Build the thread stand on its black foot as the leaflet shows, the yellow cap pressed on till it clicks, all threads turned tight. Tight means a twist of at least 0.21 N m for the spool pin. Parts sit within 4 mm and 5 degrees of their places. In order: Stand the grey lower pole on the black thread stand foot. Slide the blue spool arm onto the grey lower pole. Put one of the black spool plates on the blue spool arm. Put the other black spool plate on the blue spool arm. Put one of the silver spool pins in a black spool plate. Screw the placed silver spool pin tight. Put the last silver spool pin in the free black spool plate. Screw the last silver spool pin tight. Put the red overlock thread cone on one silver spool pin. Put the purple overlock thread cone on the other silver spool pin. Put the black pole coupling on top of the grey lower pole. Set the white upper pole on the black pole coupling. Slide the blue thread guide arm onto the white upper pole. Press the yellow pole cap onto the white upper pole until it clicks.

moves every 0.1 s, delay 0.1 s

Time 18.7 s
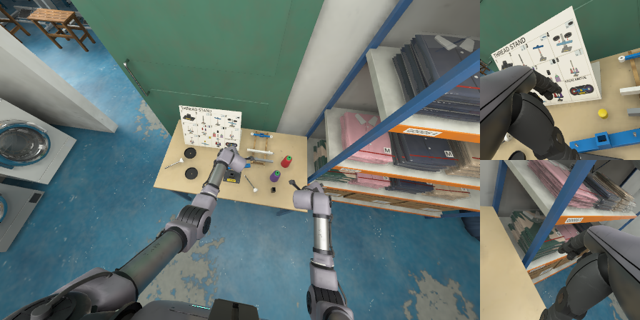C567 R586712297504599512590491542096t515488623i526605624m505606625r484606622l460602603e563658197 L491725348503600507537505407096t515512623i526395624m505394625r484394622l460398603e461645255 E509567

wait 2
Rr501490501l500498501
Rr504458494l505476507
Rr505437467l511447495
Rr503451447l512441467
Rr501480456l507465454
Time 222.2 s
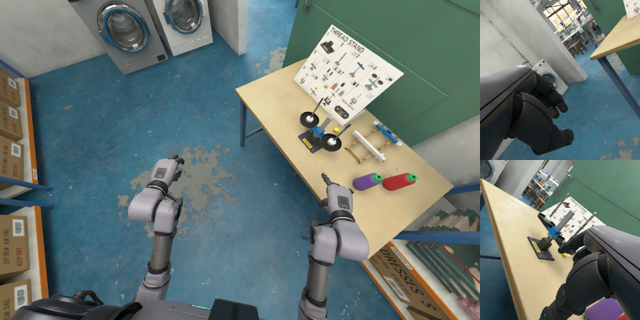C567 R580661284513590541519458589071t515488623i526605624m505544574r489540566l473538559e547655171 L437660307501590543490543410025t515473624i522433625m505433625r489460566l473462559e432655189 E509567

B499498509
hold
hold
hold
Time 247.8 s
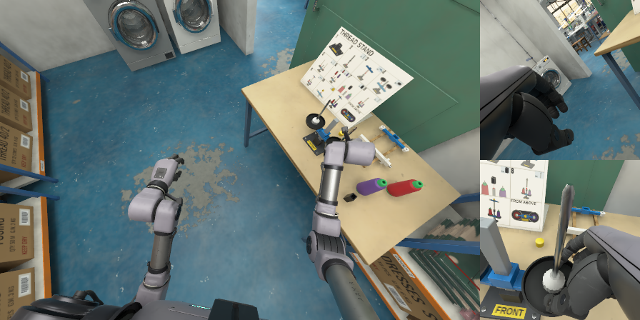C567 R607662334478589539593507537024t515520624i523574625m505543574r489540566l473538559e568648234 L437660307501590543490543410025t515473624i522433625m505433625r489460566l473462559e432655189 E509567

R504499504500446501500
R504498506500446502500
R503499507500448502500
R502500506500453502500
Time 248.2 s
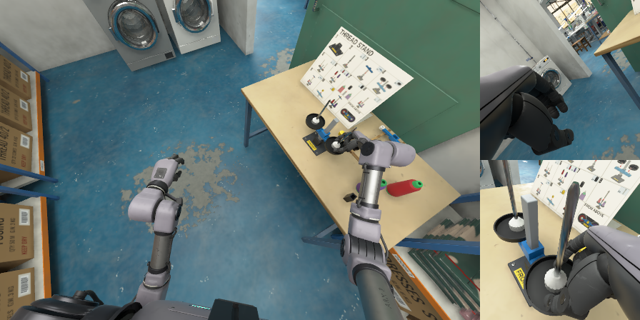C567 R607662335456589509536508593024t515520624i523574625m505543574r489540566l473538559e590638235 L437661307501590543490543410025t515473624i522433625m505433625r489460566l473462559e432655189 E509567

R501500505500460501500t500501500i500499500
R499500504501468501500t500504500i500496500
R498500503500478501500i500496500
R499500500500489500500t500503500i500496500
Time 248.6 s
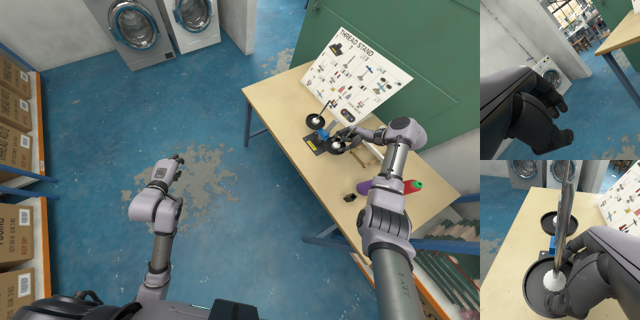C566 R608662336457589483475507597022t515521624i523572625m505543574r489540566l473538559e594620253 L437660307501590543490543410025t515473624i522433625m505433625r489460566l473462559e432655189 E509567

R500499499500499499500t500503500i500496500
R501501498500510499500
R501501498499521500500t501513497i499487496m500500498r500500498l500500499
R501501496499532500500t502525493i498476491m500500497r500500497l500500497
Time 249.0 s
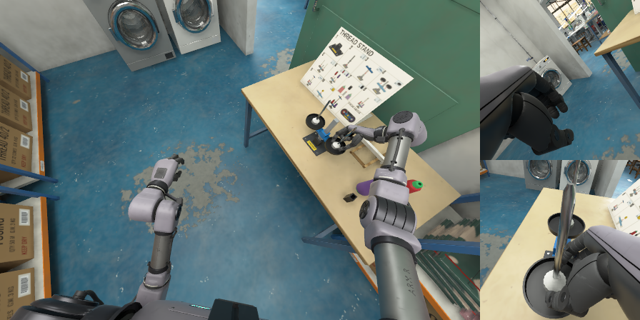C566 R608662336458589481472507596016t515524624i522568626m505543574r489540566l473538559e593618255 L437660307501590543490543410025t515473624i522433625m505433625r489460566l473462559e432655189 E509567

R500501494500540500500t504530489i498471487m500500497r500500497
R498501493501545500500t505529490i498473488m500500497r500500497l500500498
R497500495501547500500t506527491i498473489m500500497r500500497l500500498
R497500496501548500500t507525492i498475490m500500497r500500497l500500498
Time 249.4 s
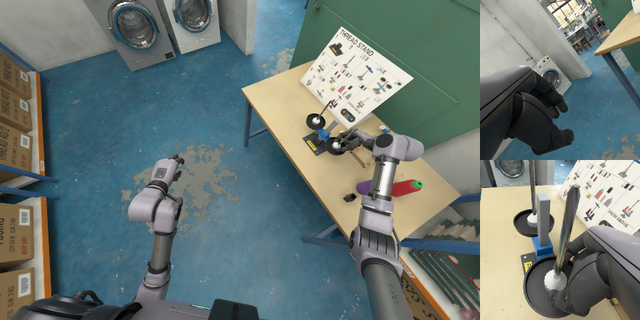C567 R608663335455589506528508596012t512527623i522566625m505543571r489540562l473538556e591636236 L437661307501590543490543410025t515473624i522433625m505433625r489460566l473462559e432655189 E509567

R497500496501548500500t506522493i498477492m500500497r500501497l500500498
R496500496500548500500t505519495i498481494m500500497r500501497l500501498
R495500497500549500500t505516496i499483495m500500497l500501498
R495500498500549499500t504513497i499486496m500500497r500501498l500501498
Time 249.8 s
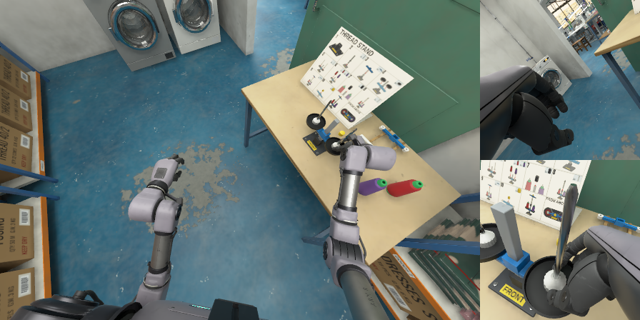C567 R607663334470589535584508554013t514527624i522567625m505543567r488541558l473538554e574647232 L437660307501590543490543410025t515473624i522433625m505433625r489460566l473462559e432655189 E509567

R495500499499548499500t504511498i499488497m500501498l500501498
R494500500499548499500t503510498i499490497m500501498r500501499
R494500502499549499500t502510498m500501499r500501499l500501499
R494501503499547499500t502509498i499492498
